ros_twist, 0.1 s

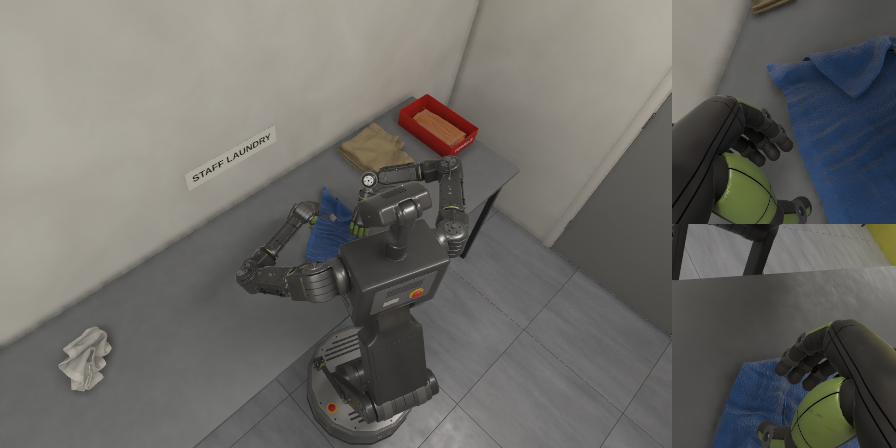R 360 -103 93, 0 1 -100, -82 57 0, 44, tips 15 17 124, 21 76 126, 4 76 126, -12 76 122, -27 79 109. L 478 67 91, 2 -1 -100, -84 54 -2, 43, tips 15 -17 125, 21 -76 126, 4 -76 125, -13 -77 122, -28 -79 109. Base. Camera -547 474 1599, 53 -26 -81, -38 -92 5

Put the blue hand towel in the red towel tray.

right_twist: {linear: {x: 0.019, y: -0.010, z: -0.150}, angular: {x: 0.00, y: 0.00, z: 0.00}}
right_gripper: {position: 0.044}
right_thumb: {thumb_x: 0.000, thumb_y: 0.000, thumb_z: 0.000}
right_index: {index_x: 0.000, index_y: 0.000, index_z: 0.000}
right_middle: {middle_x: 0.000, middle_y: 0.000, middle_z: 0.000}
right_ring: {ring_x: 0.000, ring_y: 0.000, ring_z: 0.000}
right_little: {little_x: 0.000, little_y: 0.000, little_z: 0.000}
left_twist: {linear: {x: -0.001, y: 0.001, z: -0.143}, angular: {x: 0.00, y: 0.00, z: 0.00}}
left_gripper: {position: 0.044}
left_thumb: {thumb_x: 0.000, thumb_y: 0.000, thumb_z: 0.000}
left_index: {index_x: 0.000, index_y: 0.000, index_z: 0.000}
left_middle: {middle_x: 0.000, middle_y: 0.000, middle_z: 0.000}
left_ring: {ring_x: 0.000, ring_y: 0.000, ring_z: 0.000}
left_little: {little_x: 0.000, little_y: 0.000, little_z: 0.000}
cmd_vel: {linear: {x: 0.000, y: 0.000}, angular: {z: 0.00}}
